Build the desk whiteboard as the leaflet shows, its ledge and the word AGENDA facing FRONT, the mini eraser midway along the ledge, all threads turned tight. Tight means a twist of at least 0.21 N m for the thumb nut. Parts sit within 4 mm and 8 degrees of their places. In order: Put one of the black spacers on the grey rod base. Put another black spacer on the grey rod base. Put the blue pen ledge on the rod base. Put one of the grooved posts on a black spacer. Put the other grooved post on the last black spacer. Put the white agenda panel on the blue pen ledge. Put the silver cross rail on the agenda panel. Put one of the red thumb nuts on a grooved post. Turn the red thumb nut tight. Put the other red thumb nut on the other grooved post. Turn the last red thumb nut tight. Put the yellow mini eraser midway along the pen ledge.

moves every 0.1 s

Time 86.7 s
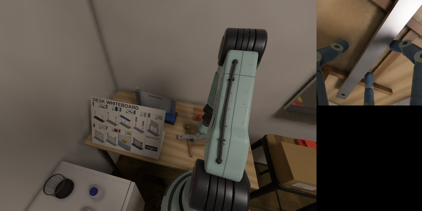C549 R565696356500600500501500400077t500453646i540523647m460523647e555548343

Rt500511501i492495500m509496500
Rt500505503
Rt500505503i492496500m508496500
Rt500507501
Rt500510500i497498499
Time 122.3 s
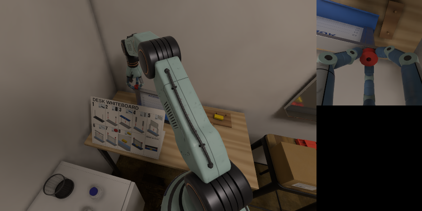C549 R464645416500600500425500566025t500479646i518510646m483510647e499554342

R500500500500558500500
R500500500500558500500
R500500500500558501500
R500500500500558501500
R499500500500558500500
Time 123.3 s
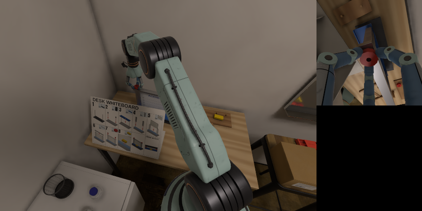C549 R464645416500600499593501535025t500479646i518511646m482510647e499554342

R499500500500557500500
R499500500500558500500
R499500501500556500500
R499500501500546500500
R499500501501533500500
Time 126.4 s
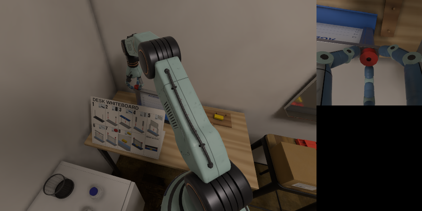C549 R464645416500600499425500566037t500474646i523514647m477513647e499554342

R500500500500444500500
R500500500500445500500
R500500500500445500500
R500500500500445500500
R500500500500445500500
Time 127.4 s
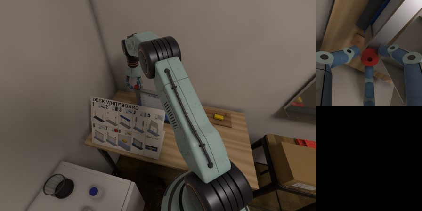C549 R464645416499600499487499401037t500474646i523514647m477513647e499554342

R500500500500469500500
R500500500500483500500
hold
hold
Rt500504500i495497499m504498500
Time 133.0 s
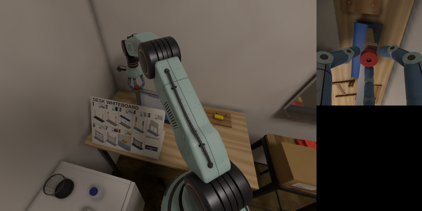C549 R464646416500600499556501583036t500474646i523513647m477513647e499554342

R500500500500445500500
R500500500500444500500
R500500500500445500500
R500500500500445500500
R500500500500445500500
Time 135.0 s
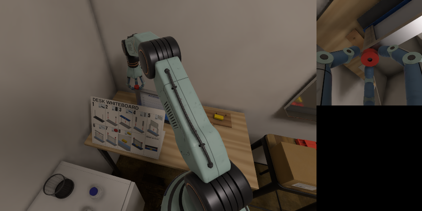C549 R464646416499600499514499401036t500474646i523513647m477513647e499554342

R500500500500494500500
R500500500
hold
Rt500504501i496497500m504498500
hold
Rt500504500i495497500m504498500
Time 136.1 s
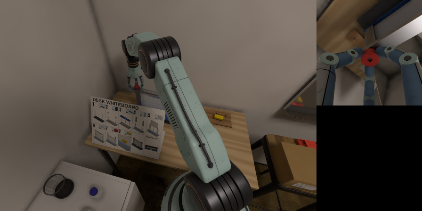C549 R464646416499600499507499400026t500479647i519510647m482511646e499554342

R500500500500533500500t500512494m515491492
R500500500500544500500
R500500500500553500500i483492492
R500500500500557500500t500512494i482491491m515492492
R500500500500559500500t500514494i480490490m517491491
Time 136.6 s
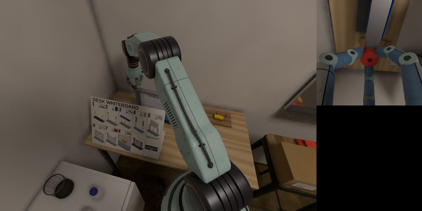C549 R464646416499600500429499429025t500480646i518510647m482510646e499554342

R500499500500557500500t500516492i478489487m519490489
R500499500499558500500i477488487m520489488
R500500500499558500500
R500500499500558500500
R499499499500558500500
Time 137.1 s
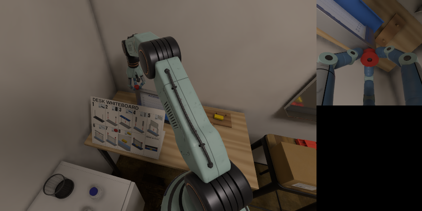C549 R464646416499600499402500518024t500480646i518510646m483509646e499554342

R499499500500559500500
R499499500500558500500
R499499500500558500500
R499500500500557500500
R499500500500558500500
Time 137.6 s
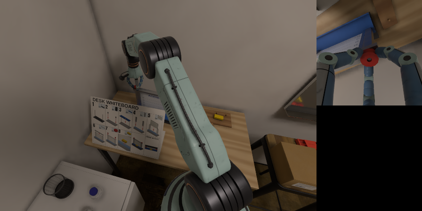C549 R464646416499600499470501595024t500480646i518510646m482509646e499554342

R499499500500558500500
R499499500500558500500
R499500501500558500500
R499500501500557500500
R499499501500558500500t500517492i476491487m518487489
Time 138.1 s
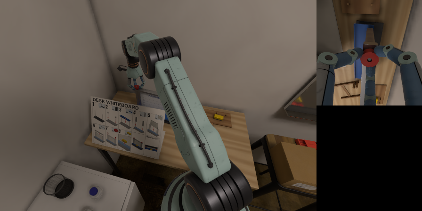C549 R464646416499600499577501564024t500480646i519505646m485513646e499554342

R500499500500556500500i475495488m517484489
R500499500500542500500i474500488m515479489
R501499500500528500500i473501488m514478489
R500500500500487500500m513477488
Ri472502487m513476488
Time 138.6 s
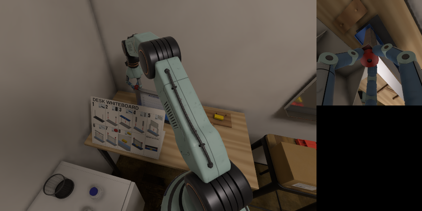C549 R464646416499600499598501518023t500481645i518505646m484514646e499554342

R500500499
hold
Ri475499488
Rt501519490i470496483m523476482
R501500498500501500500t501520489i469496482m525475480
R501500498500504500500t501521489i468496482m525474480
R501500498500509500500m524474481
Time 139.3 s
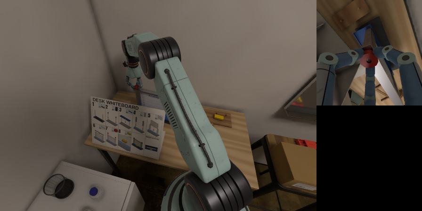C549 R464646416499600499598501522023t500481645i517507646m482513646e499554342

R501500498500514500500
R500500498500518500500i468497481m523473480
R500500498500517500500
R500500498500513500500i467498481
R500500499500498500500
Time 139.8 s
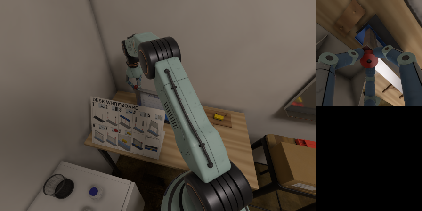C549 R464646416499600499600501499023t500481645i517507646m482513646e499554342

Rt501520489i467499482m522472480
hold
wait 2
R500500499500500500500t501520489i468500482m523472480
hold
hold
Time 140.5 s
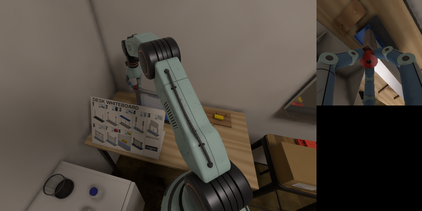C549 R464646416499600499600501506023t500481645i516508646m481512646e499555342

hold
Rt501518491i471497484m525476481
Rt500508497i488497495m511487494
R500500499500502500500t500499500i500501500m500500501
Rt500498500i502502500m498501500
R500500499t500496500i503504500m496501500
Rt500489500i510508500m490504499
Rt500489501i511509500
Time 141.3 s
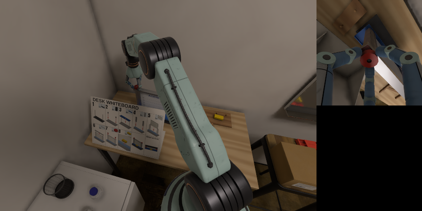C549 R464646416499600499600501504034t500475646i521511646m477514647e499555342

Rt500493500i507506500m495502500
Rt500498500i502502500
hold
hold
R500493500
R501483500
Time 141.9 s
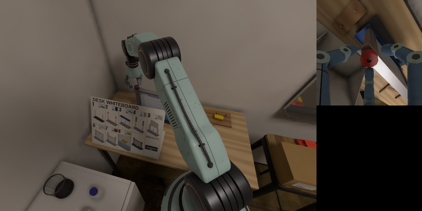C549 R464645416499600499600501504048t500468646i528516646m472516647e499554342

R509477501500498500500
R520476502500495500500
R534482504500491500500
R546489504500488500500
R552497503500486500500
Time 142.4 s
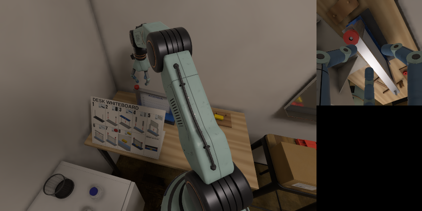C549 R477635417499600500599501517048t500468646i528516646m472516647e506546340

R555502503500485500500
R554508502500483500500
R553511500500482499500
R552514499500481499500
R551517497500480500500
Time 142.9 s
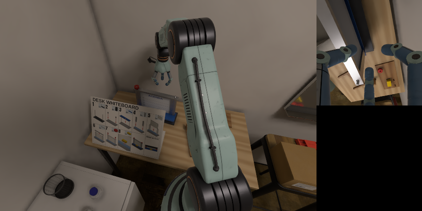C549 R506639418499600500588501547048t500468646i528516646m472516647e520541339

R550520495500480500500
R549521494500479499500
R548523493500479499500
R545525491500480500500
R545528489500480500500
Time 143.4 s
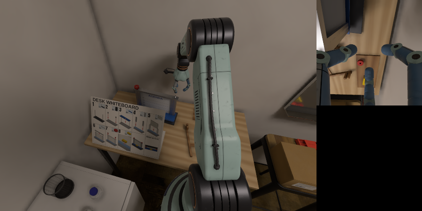C549 R533651415498600500564501577048t500468646i528516646m472516647e531542341

R544530487500480499500
R541532485500481499500
R538534483500482499500
R536535482500484500500
R535537480500485500500
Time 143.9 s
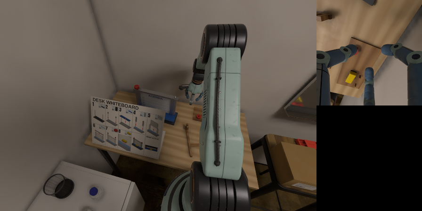C549 R555669406499600500535501594048t500468646i528516646m472516647e543546344

R531536479500487499500
R526536478500489499500
R519530481500493500500
R513521486
R507512492
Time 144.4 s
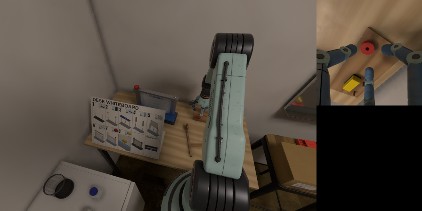C549 R567686396499600499519501598048t500468646i528516646m472516647e551553347

hold
R500500500
hold
R500500500t500502500i499499500m502499500
R500507500i498499499m503498499
R500517500t500501500i499500500m501499500
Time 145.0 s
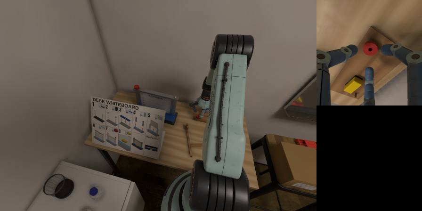C549 R568688395499600500519501598045t500470646i527515646m473516646e552554348

R500522501t500501500i498499500m502499500
R500521501i500500501m500500501
R500514500t500502500i498499500m502499500
Rt500500501i500500501m501500500
Rt500502500i497498499m504498499
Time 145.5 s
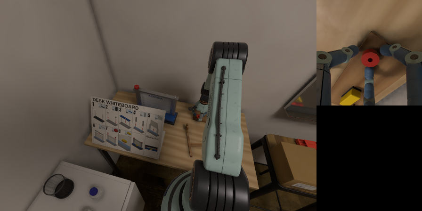C549 R568696395499600499519501598042t500471647i525515647m475515647e553561351

Rt500501500i499499500m501500500
R500500500t500503500i498499500m502499500
Rt500505500i497498500m504498500
Rt500505500i496498500
Rt500505500i496498500m504497500
Rt500505500i496498500m504498500
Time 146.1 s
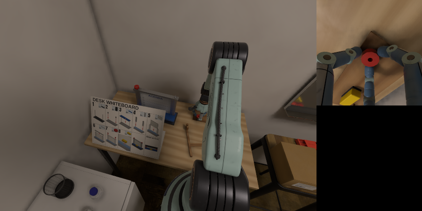C549 R568696395499600500519501598032t500477647i521512646m480512646e553560351

Rt500505500i496498500m504498500
Rt500501500i499500500m500499500
Rt500503498i495497498m504497498
Rt500506497i491494496m509495496
Rt500509496i489493494m512494494
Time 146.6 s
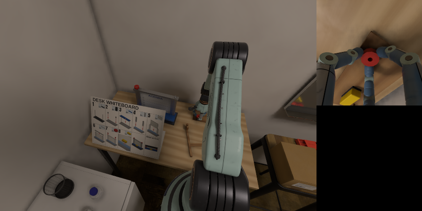C549 R568696395499600499519501598026t500480646i519511647m481511646e553560351

Rm511494495
hold
hold
R500489500500499500500
R499477500500496500500i490494496
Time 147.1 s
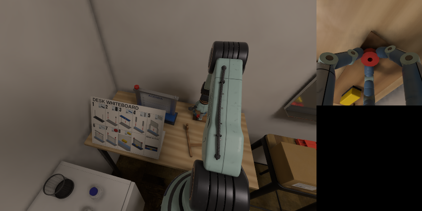C549 R568695395499600500519501598025t500480646i519511646m482510646e552559350

R495466500500485500500
R491459500500474500500
R489456500500465500500
R488458500500460500500
R488460500500457500500
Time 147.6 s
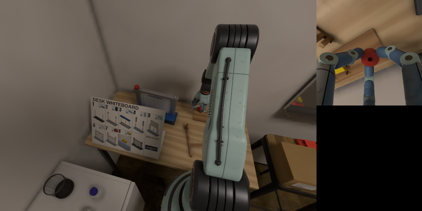C549 R563673396499600500468499595025t500480646i519511646m482510646e547544342

R488463500499457500500
R488466500499457500500
R488468501500457500500
R487469500500457500500
R486469500500457500500
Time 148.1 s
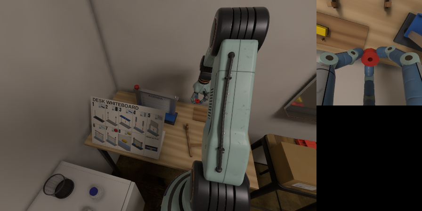C549 R557656396499600500413499550025t500480646i519511646m482510646e542533333

R485470500500458500500
R484471501500457500500
R482472501500457500500
R480472501500458500500
R477473500499458500500
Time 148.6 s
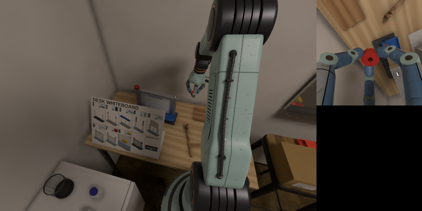C549 R547639396499600500406499465025t500480646i519511646m482510646e537526325

R473475500499457500500i489494495m510496496
R468479500500457500500
R463485500500459500500
R461496500500463501500
R465507500500470501500
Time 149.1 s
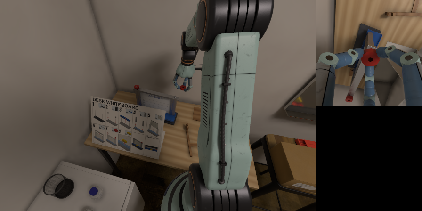C549 R532629396500600500452500412025t500481646i519511646m482511646e529523321

R477514501500480500500
R489515500500489500500
R497510500
hold
hold
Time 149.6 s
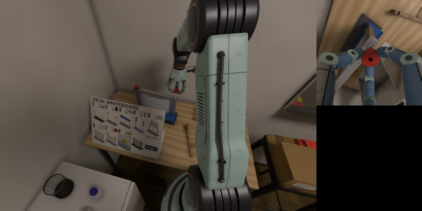C549 R523635396499600500477500403025t500481646i519511646m482511646e527525323

R500500500
hold
R500502500
R500504500
R500505500
R500505499
